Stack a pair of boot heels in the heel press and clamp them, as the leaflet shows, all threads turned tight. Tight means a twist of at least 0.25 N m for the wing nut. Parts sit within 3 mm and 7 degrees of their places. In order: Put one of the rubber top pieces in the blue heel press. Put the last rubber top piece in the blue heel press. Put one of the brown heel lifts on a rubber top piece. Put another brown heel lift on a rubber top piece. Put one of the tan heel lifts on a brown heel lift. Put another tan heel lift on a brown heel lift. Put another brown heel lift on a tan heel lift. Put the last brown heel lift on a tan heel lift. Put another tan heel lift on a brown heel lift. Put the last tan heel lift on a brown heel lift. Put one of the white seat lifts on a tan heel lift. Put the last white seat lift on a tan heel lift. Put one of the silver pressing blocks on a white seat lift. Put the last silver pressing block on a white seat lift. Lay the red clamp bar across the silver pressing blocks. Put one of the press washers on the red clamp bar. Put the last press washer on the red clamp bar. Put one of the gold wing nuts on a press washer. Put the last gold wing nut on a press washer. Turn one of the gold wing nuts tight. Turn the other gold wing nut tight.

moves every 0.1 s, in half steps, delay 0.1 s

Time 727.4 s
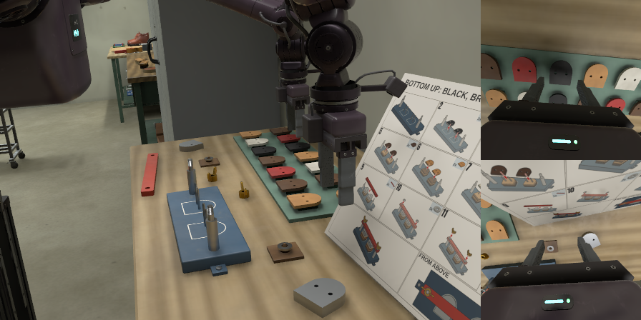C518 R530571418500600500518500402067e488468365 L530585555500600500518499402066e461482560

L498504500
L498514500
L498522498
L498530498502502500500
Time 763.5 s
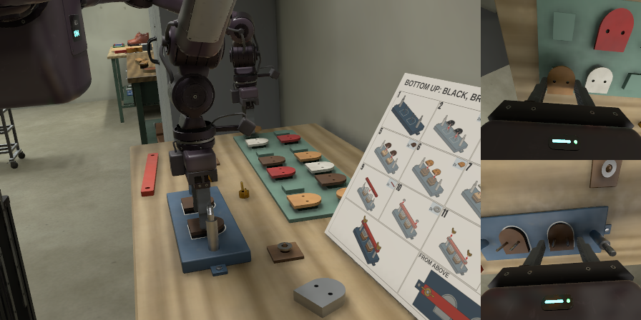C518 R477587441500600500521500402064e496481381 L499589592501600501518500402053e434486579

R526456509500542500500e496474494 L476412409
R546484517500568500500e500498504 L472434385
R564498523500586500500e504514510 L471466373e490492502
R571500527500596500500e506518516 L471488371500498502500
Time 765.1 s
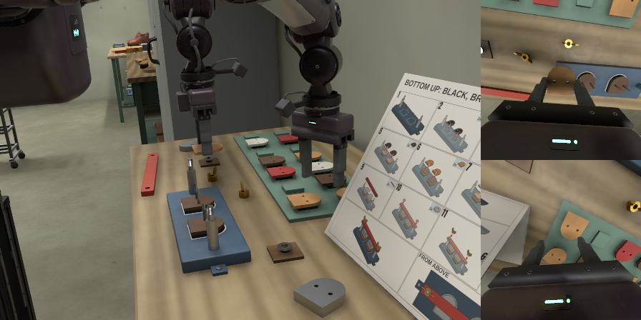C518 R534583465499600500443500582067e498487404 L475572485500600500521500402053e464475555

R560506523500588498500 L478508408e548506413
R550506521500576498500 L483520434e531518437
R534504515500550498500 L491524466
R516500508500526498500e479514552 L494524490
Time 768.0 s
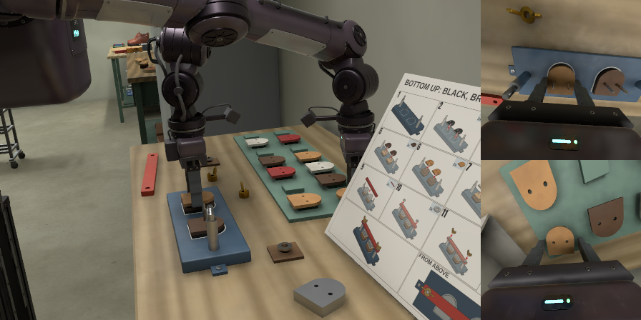C518 R549595471500600500511500599067e488501433 L471590467500600500522500402053e478485530

hold
R494498496502500500460
R492498496502500500490
R492498496500500498490
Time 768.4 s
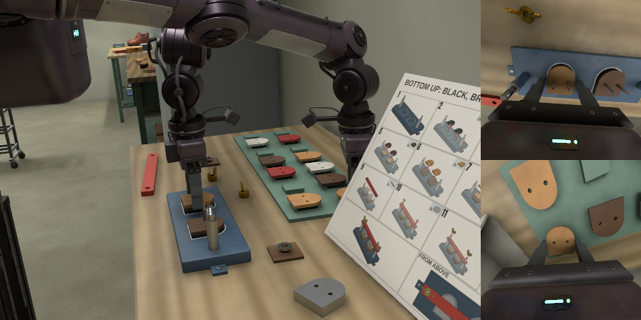C518 R549595470499600500511500599053e488502433 L471591466500600500522500402064e478486530

R494498496500500498490
R494498496500500500500
hold
hold
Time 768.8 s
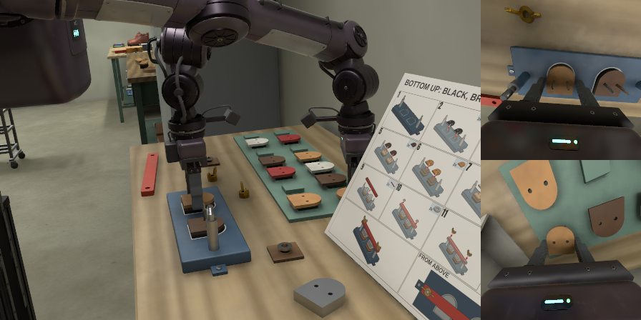C518 R549595470500600500510500599053e488502432 L471591466500600500522500402064e478486530

hold
R490486494500498500500 L498484500
R486470492500492500500 L498468500
R478450488500480500500 L500448500
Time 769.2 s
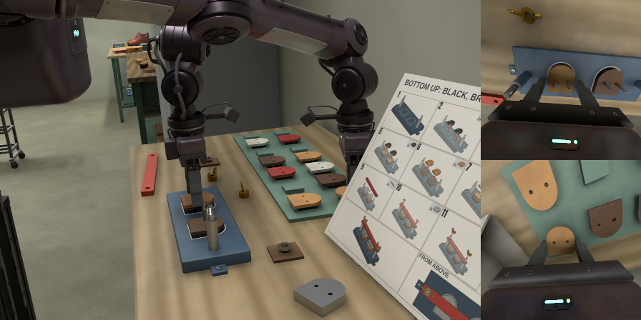C518 R548593470500600500509500600053e489501431 L471588467500600500522500402064e478485531

R468436485500466500500 L498434498
R460436481500452500500 L502434506502500500503
R442454477500432502500e519450434 L513450526
R430472475500414502500e513454432 L529466551
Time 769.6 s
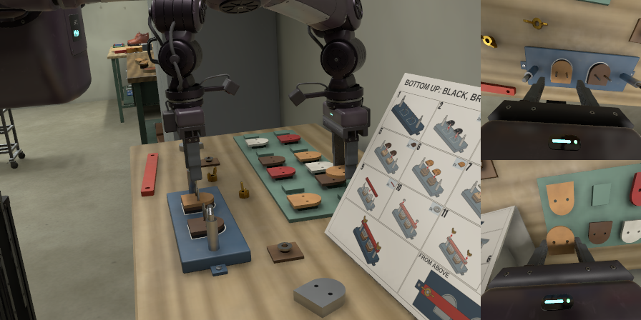C518 R542580467501600500478500598053e496490414 L472575468500600500522500402064e476477533

R429488473500406502500e505464442 L548484577500502500500e463480571
R429498473500406502500e501472452 L560498597e452484583
R429500473500406502500e499470460 L566506605500502500500
R427500473500406500500 L566514607500502500500
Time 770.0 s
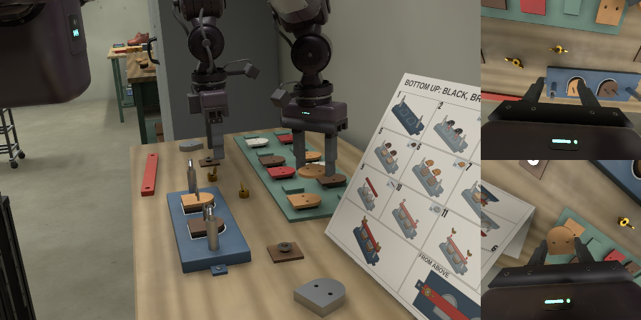C518 R526578461500600500419500559053e498481400 L483573486500600500521500402067e468472549

R429500471500404500500 L566522607500502500500
R431500471498406500500 L564528605
R431498471498406500500 L566530607
R429498471500406500500e492470482 L564530601500502498500e486510516
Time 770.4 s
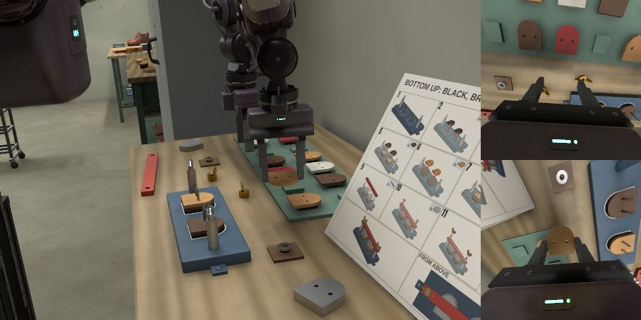C518 R511578455501600500401501489053e497474392 L499578510499600500519500402067e458474561

R429498469500406502500e492470484 L556530591
R431500469500406502500e492474488 L543524569502502498500
R431500471500406500500e492476492 L525516541
R429498471500406500500e492476494 L512506516
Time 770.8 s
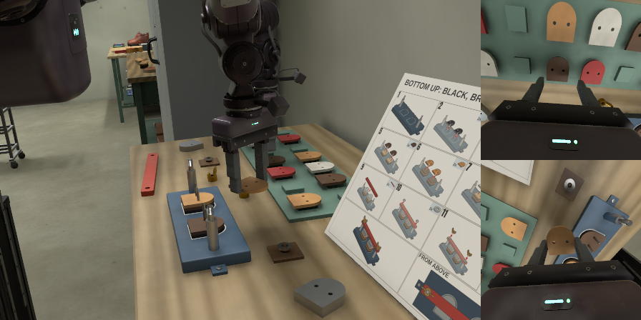C518 R495578449500600500434500425053e495468387 L510585529500600500518500402067e456476564

R431498469500406500500e492478496 L502500504
R435500471500410500500e492480500
R442500475500422500500
R454498481500440502500
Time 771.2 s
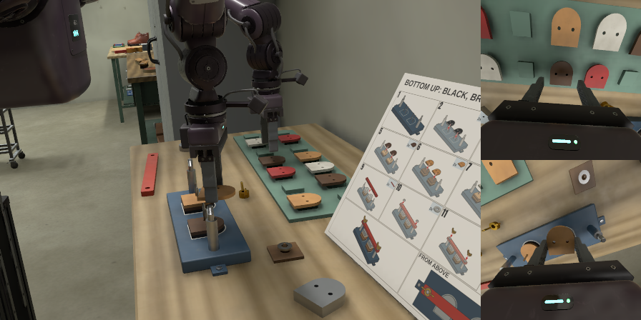C518 R481578443501600500498500400053e493462386 L511585530500600500518500402067e456477564

R472498487500466502500
R488500494500484500500
R496500498
hold
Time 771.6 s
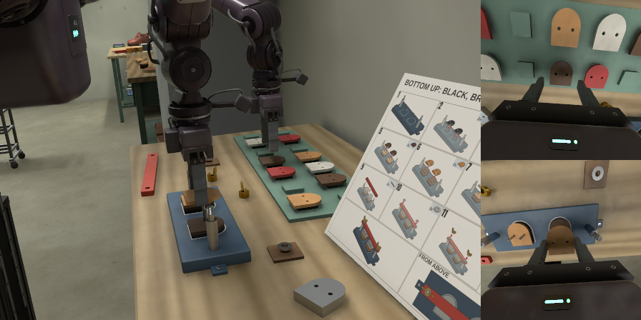C518 R476578441500600500522500402053e493461386 L511585530500600500518500402067e456477564

L498498498
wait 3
R500500500 L498498496
hold
R500500500
hold
